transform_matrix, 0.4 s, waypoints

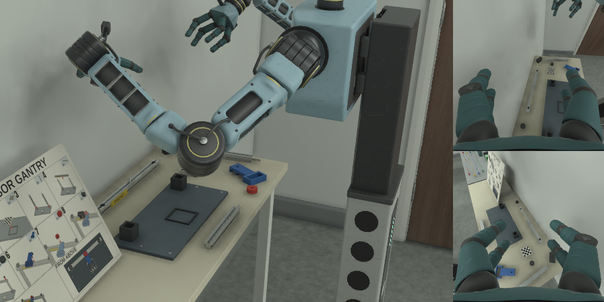R 444 -193 388, 37 73 -58, 88 -47 -2, 67, tips 19 -42 131, 19 41 131, -19 41 131, -19 -41 131. L 508 229 404, 25 -85 -46, -97 -22 -11, 112, tips 19 66 131, 19 -66 131, -19 -66 131, -19 66 131. Base. Camera -283 1666 924, 30 -87 -40, -94 -34 4
right matrix: 0.290 0.881 0.374 0.444 0.498 -0.472 0.727 -0.193 0.817 -0.025 -0.576 0.388; gripper: 0.067; thumb: 0.019 -0.042 0.131; index: 0.019 0.041 0.131; middle: -0.019 0.041 0.131; ring: -0.019 -0.041 0.131
left matrix: 0.006 -0.968 0.251 0.508 -0.471 -0.224 -0.853 0.229 0.882 -0.113 -0.457 0.404; gripper: 0.112; thumb: 0.019 0.066 0.131; index: 0.019 -0.066 0.131; middle: -0.019 -0.066 0.131; ring: -0.019 0.066 0.131
base: 0.000 0.000 0.000

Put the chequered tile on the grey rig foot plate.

right matrix: 0.091 0.989 0.117 0.447 0.566 -0.148 0.811 -0.196 0.819 -0.007 -0.573 0.217; gripper: 0.070; thumb: 0.019 -0.043 0.131; index: 0.019 0.043 0.131; middle: -0.019 0.043 0.131; ring: -0.019 -0.043 0.131
left matrix: 0.005 -0.968 0.251 0.509 -0.470 -0.224 -0.854 0.229 0.882 -0.114 -0.456 0.404
